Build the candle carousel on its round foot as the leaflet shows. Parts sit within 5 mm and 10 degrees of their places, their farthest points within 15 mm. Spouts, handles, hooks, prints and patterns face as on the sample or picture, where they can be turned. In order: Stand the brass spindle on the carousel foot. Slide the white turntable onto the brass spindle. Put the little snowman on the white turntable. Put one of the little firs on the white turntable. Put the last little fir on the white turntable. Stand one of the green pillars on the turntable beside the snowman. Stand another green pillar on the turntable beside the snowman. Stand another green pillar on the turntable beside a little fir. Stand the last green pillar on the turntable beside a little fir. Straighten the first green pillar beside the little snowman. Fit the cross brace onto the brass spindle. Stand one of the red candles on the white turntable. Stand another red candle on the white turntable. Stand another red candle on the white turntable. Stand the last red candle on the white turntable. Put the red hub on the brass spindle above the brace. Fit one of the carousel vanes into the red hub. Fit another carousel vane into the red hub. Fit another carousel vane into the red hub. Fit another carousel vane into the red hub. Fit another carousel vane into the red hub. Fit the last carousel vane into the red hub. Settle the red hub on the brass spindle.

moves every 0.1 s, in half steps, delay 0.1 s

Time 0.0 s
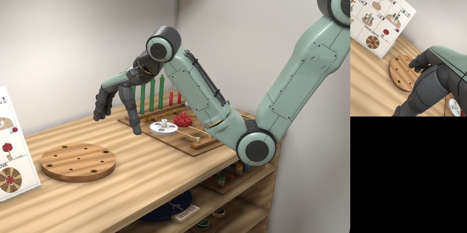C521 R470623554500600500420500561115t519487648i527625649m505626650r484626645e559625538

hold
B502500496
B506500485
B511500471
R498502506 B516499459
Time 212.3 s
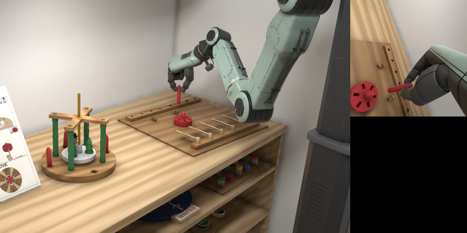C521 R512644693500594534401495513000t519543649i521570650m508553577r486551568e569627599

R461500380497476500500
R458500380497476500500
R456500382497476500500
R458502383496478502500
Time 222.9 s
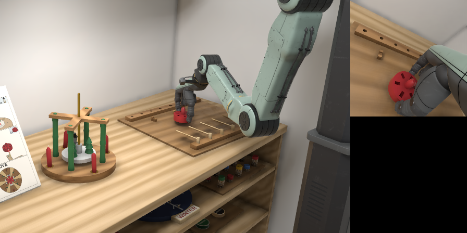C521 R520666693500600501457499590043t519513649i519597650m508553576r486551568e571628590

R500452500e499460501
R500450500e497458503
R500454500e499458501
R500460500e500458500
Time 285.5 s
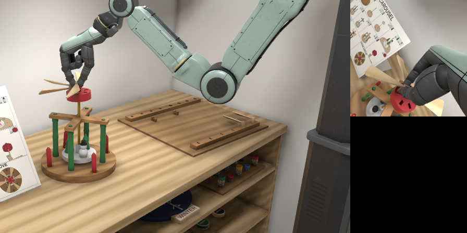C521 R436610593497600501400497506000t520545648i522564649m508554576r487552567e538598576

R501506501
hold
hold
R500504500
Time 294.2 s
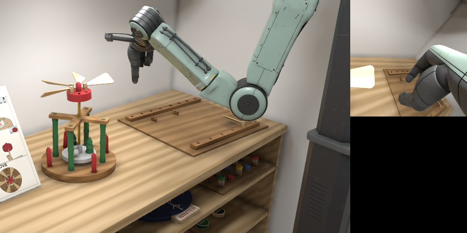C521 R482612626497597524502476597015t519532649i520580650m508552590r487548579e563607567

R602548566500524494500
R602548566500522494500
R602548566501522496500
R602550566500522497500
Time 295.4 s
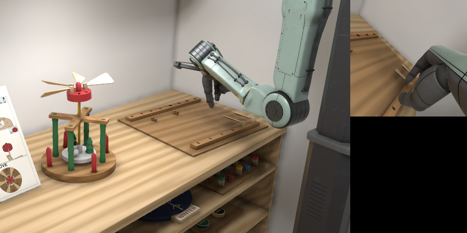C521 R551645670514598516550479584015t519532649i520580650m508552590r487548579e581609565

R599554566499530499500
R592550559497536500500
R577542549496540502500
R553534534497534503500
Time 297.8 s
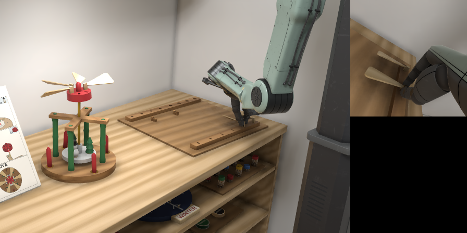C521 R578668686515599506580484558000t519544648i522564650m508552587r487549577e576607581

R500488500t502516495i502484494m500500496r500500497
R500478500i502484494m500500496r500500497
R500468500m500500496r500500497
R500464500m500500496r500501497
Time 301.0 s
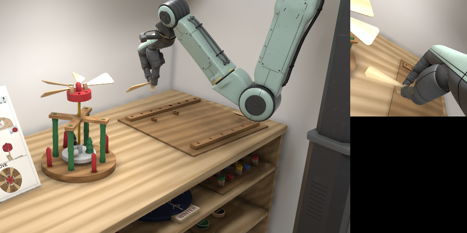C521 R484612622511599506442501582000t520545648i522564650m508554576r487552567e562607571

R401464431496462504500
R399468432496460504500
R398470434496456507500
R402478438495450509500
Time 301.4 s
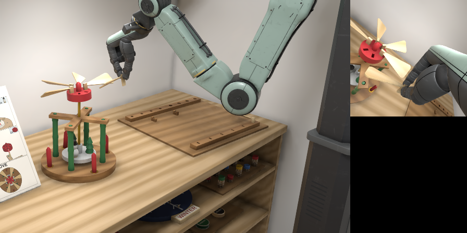C521 R462605607506600507420500560000t520545648i522564650m508554576r487552567e549603572

R410486445493448510500
R420496457494448513500t504516495
R433506469494448513500
R451514480494452513500
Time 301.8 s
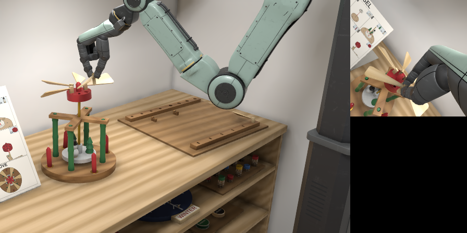C521 R444604596497600505403496523000t520545648i522564650m508554576r487552567e542600574

R464518489492456515500
R477520493492468512500
R489518498495480509500
hold
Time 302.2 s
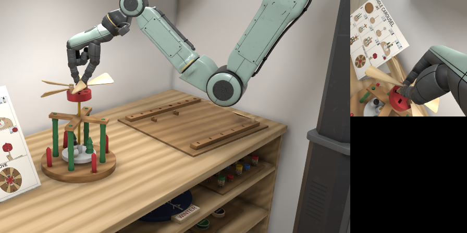C521 R438608594489599499401489497000t520545649i522564650m508554576r487552567e543601576

R499504501499498501500
hold
hold
R496502499504496493500
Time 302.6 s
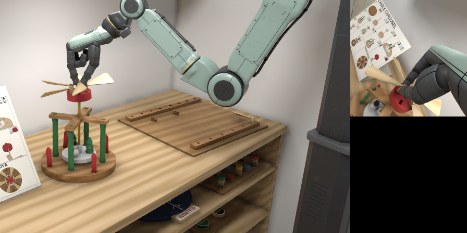C521 R438608594488599498401488496000t520545649i522564650m508554576r487552567e543601577

R490506496509492487500
R491504498507494490500
R499502499
R500502500501500499500
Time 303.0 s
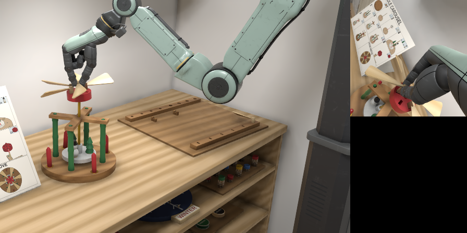C521 R437609594495600502400495492000t520545649i522564650m508554576r487552567e539599577

R503506500
hold
R500504500
hold
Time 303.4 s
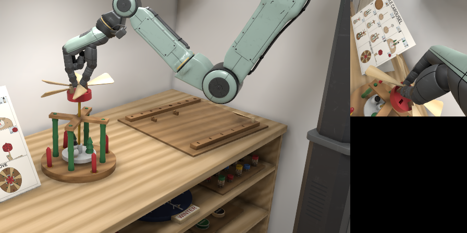C521 R437610594495600503400495492000t520545649i522564650m508554576r487552567e539599577

hold
R500502500
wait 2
R504506498503500508500t504523491i504477490
R508512497508500515500t504525490i504475489
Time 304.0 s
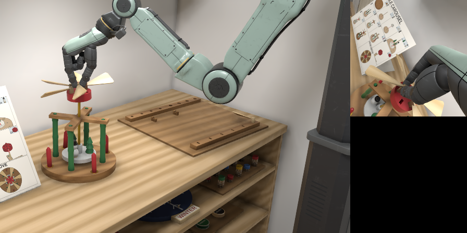C521 R437610594494600503400494492000t520545649i522564650m508554576r487552567e541600576

R508516497506500511500t505526489i505474488
R504520498
R499522501
R497526503
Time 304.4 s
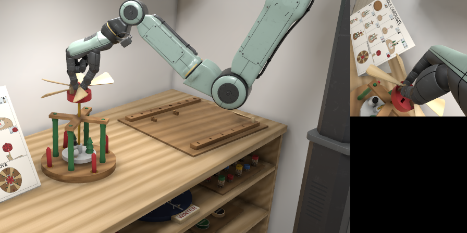C521 R438613593487599506401488492000t520546648i522564650m508554576r487552567e546602574

R499522501
R501518501
hold
R500518503499500499500
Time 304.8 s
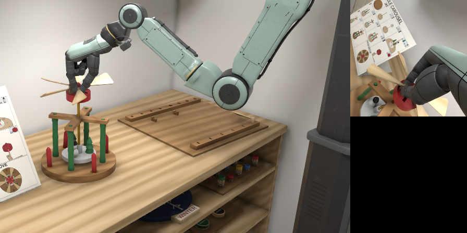C521 R438614593487599506401487492000t520546648i522564650m508554576r487552567e547602574

R499512501493500496500
R499508501488502495500
R496508502491512498500
R497508500496524499500
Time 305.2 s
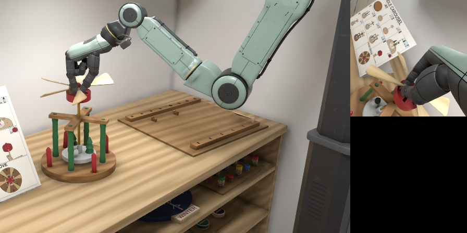C521 R438614593488599501401488494000t520546648i522564650m508554576r487552567e546602575

R496508499499538499500
R490508499501550499500
R489508501501558499500
R489508503501564499500
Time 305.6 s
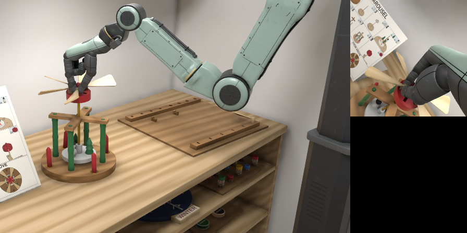C521 R436614593489599504404489525000t520546648i522564650m508554576r487552567e545602571

R489508503501568499500
R489508506501566499500
R490508508501562499500
R492508506501556499500
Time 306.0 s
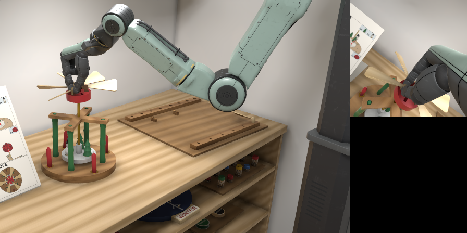C521 R434614594492599508427489568000t520546648i522564650m508554576r487552567e538599566

R495508506501544499500
R497506506500532500500
R500502503500518500500
R499498501
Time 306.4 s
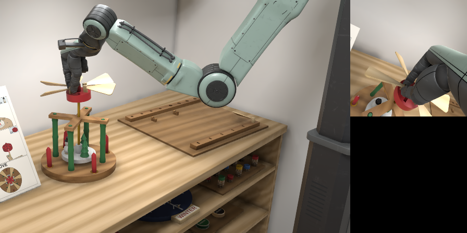C521 R433614595495599510451489586000t520546648i522564650m508554576r487552567e533596564

hold
hold
hold
Rt504519493i504480492
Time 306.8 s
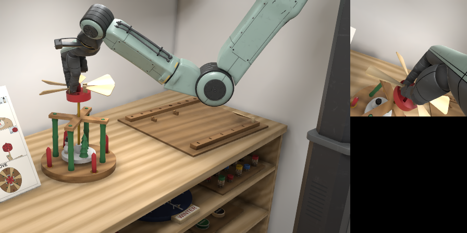C521 R432614595495599510451489587000t520546648i522564650m508554576r487552567e532596564

Rt501507498i501493498
Rt499500500i498500500
Rt499499500i495501500
Ri499500499
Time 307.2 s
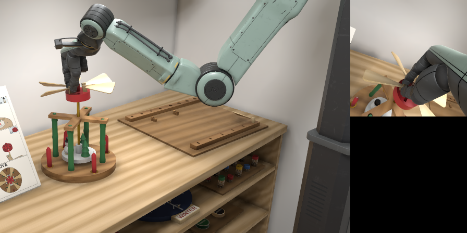C521 R433614595495599510451489587000t519544648i523566651m508554576r487552567e532596564

Rt501499499i499501499
Rt501497499i499503499
Rt501497500i499503500
Ri500503500
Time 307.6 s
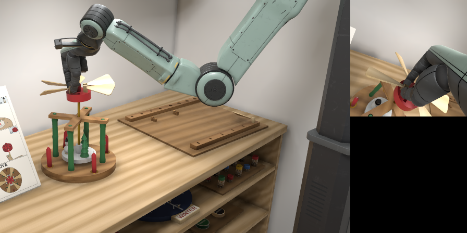C521 R432614595495599510451489587000t520542648i522568650m508554576r487552567e532596564

Rt500500501
R499498499t500502500i500502500
R499492499i499501500
R500482500m500500502r500499502
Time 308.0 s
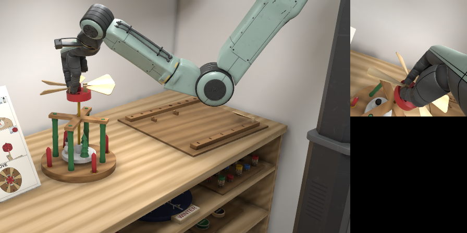C521 R432614595495599510451489587001t520542648i522570650m508554576r487552567e532596564

R500468500i500501500r500498504
R500460500m500501504r500498505
R500474500t500499500m500499507r500499506
R500492500m500499505r500499506
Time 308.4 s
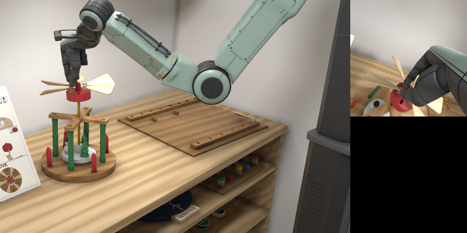C521 R432607595495599510451489587001t520542648i522571650m508555579r487550572e529594564

Rm500497506r500499506
Rm500498505
R503498500t499497500i499503500
R510486504503504503500t500494501i499506500m500501503r500500501
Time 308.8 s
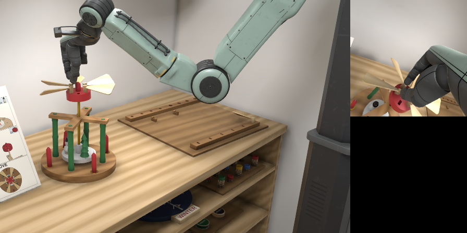C521 R432607595495599510451489587001t520541648i522571650m508551587r487549579e529594564

R520474510506512508500t500491501i499509500
R544472523509522511500
R570476539510532509500
R590492555509534505500
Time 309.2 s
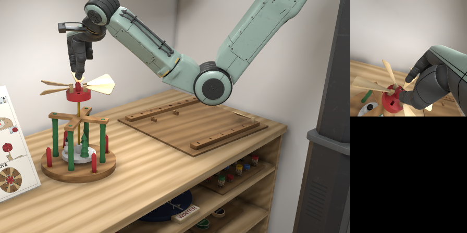C521 R439601599491598516463481591014t520533649i521580650m508553589r487549579e534597563

R602512566507532501500
R607526570504530498500
R607532570503528497500
R605536569503524497500
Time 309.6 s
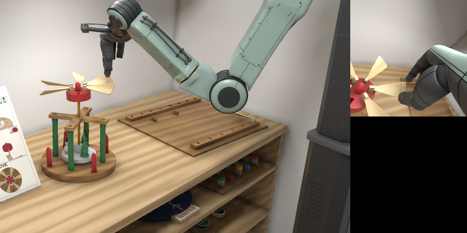C521 R462604614493597522486477596015t520532649i520580650m508553589r487549579e548603567

R605538569503522497500
R604540570501522496500
R604542570501522496500
R602544569501522496500
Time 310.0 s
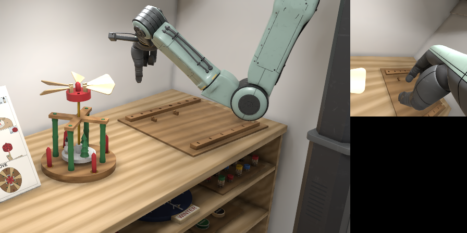C521 R485612629499597523502477597015t520532649i520580650m508553589r487549579e564607568

R602546569500520497500
R602546569500520497500
R604544567501520496500
R604544567501520496500
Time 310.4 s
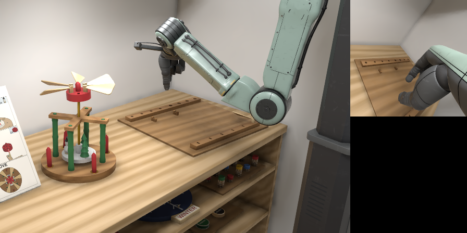C521 R508622645504597522517477596015t520532649i520580650m508553589r487549579e576609566

R602546569500520497500
R599548569500520497500
R602548569500520497500
R602548569500520497500
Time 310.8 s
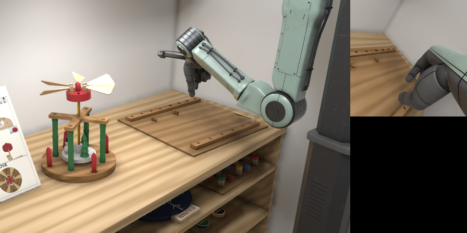C521 R531632660509598520531478593015t520532649i520580650m508553589r487549579e582609563

R602548569500520497500
R601548568500520497500
R601546568500522497500
R602546569500524497500
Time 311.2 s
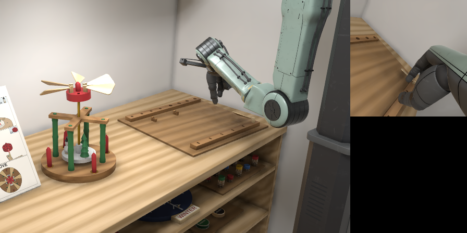C521 R554643675513598517545479587015t520532649i520580650m508553589r487549579e581609565

R601548570500526497500
R601550570499528499500
R598548568497532500500
R582540556499536501500
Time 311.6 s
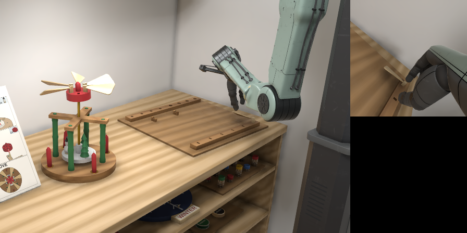C521 R576654690516598511561481577015t520532649i520580650m508553589r487549579e578608577

R561532542499536501500
R538524527499530501500
R519518512500520503500
R506510503500510503500
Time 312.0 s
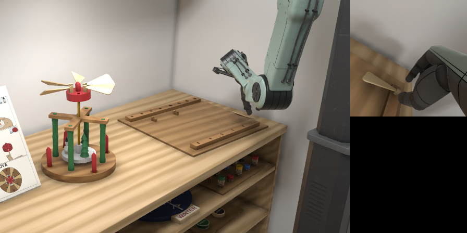C521 R588660698516599506579484560015t520532649i520580650m508553589r487549579e576606589

R500504500
hold
hold
hold
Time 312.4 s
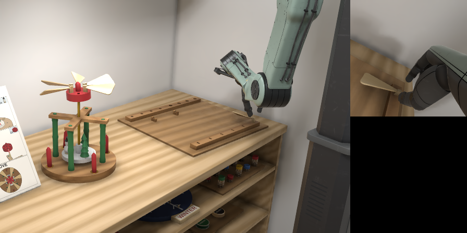C521 R589661698515599506580484558015t520532649i520580650m508553589r487549579e576606589

hold
R500508500t500506500i500497500
R501516499t500507500i500495500
R503522500t500507499
R501524501t500506499i501495500
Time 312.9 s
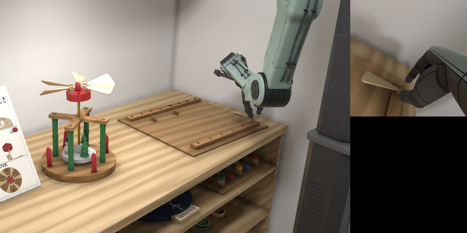C521 R589664698515599506580485558007t520538649i521576650m508553589r487549579e576605589

R500522500t500505500i501495500
R500516500i501495500
Rt499503500i500495500
Rt500505500i500495500
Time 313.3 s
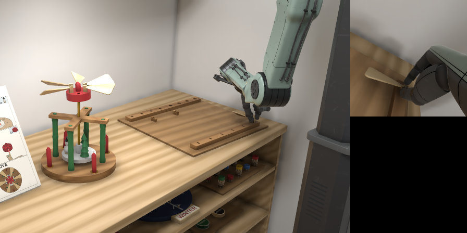C521 R589668698515599505580485558000t520543649i522570650m508553589r487549579e576605590

R500500500t500505500i500495500
Rt500499500i501495500
Rt500503499i500497499
Rt501510497i501491497m500500498r500500498
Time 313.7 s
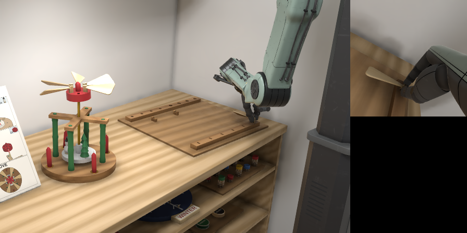C521 R589668698515599506580484558000t519544649i522566651m508553589r487549579e576605590

Rt502518494i502487494m500499496r500500496
R500498500t502513496i502490496
R500490500t501508498i501494498m500500496r500500497
R500478500m500500496r500500497
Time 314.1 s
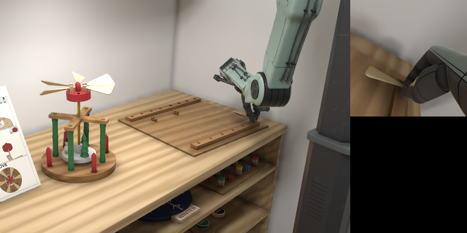C521 R589667698515599506580484558000t519546649i522566650m508552585r487549575e576605590

R500468500m500500496r500500497
R500464500m500500496r500500497
R500476500500498500500m500500496r500501497
R500492500
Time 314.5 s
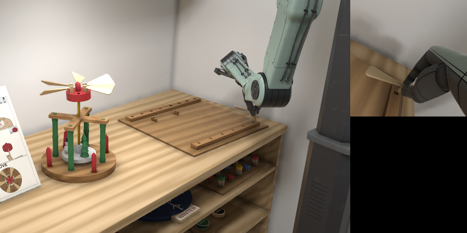C521 R589661698515599506580484558000t519547649i522567650m508552580r487549571e576606589

Rm500501497r500501497
hold
R500498500
R496490499500492500500m500501499r499502499
R491482495499482501500
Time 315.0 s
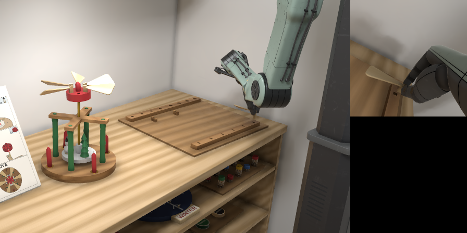C521 R589660698515599506579484559000t519547649i522567650m508553577r487550568e577606588

R477470487497470503500
R457456479496458504500
R433440469496452504500i501492497
R418432463497450503500t502509497i502490497
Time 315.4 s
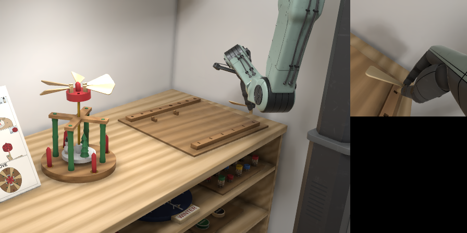C521 R581652694511599507561488578000t519547649i522567650m508554576r486552568e578608579

R409430457497452503500t502511496i502488496
R406430455496456504500t502513495i502487495
R406434452496458504500t502515495i502486495
R404436451496460504500t502516494i503485494
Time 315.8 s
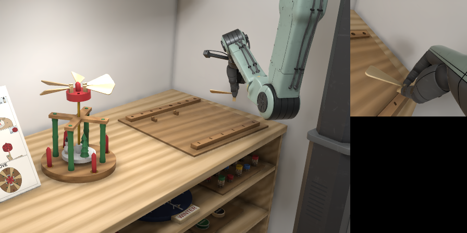C521 R561636685507599509530490595000t519546649i522566650m508554576r486552568e579609572

R401440448493460505500
R401442445494460503500
R400444444496462504500
R400448441496462504500
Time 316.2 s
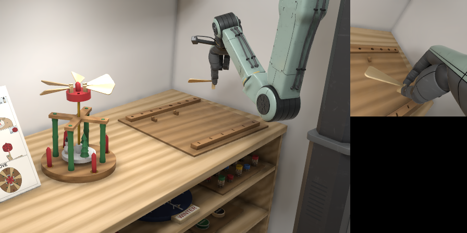C521 R539623673503600508500492600000t520547648i523566650m508554576r486552568e577609571

R401454437496462504500
R401456434496464504500
R401460431494464503500
R399464430494462503500
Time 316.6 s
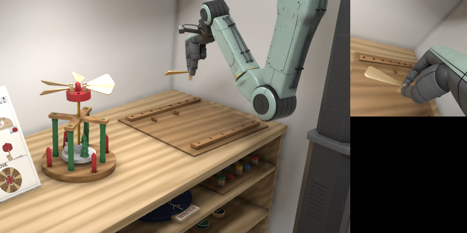C521 R517612658499600507472493596000t520547648i523566650m508554576r486552568e573608574

R399468427496462504500
R400472425497464503500
R402476421497464503500
R402478421496464504500
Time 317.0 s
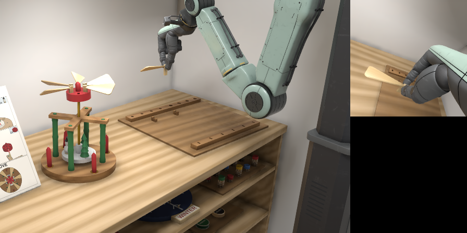C521 R495605642496600505447494584000t520547648i523566650m508554576r486552568e566607575

R402480421496464504500
R403484420497462503500
R401486418497460503500
R401488418496460504500t503516495
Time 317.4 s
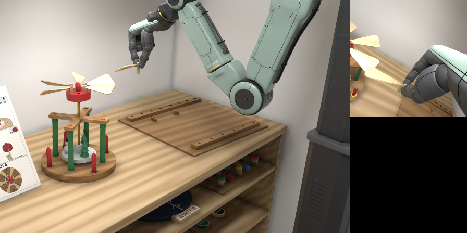C521 R474601624494600502425494566000t520547648i523566650m508554576r486552568e556605576

R403492417496460504500
R403498417497456503500
R406504422499452504500
R413512429499448507500
